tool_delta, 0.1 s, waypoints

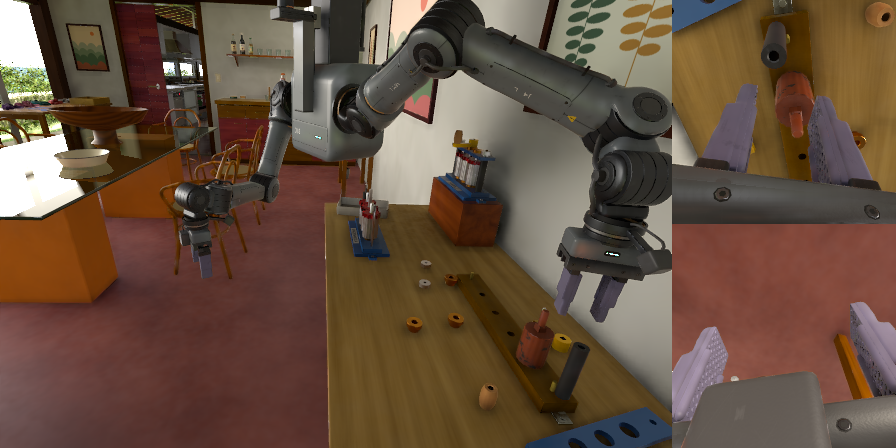R -369 519 865, 0 100 0, -54 0 84, 94. L 391 318 438, 0 100 1, -96 -1 29, 40. Base. Camera 1303, 1 40 92, 100 -4 0

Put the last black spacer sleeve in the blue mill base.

R500500500500500500500 L521487530501501493500 B500500500
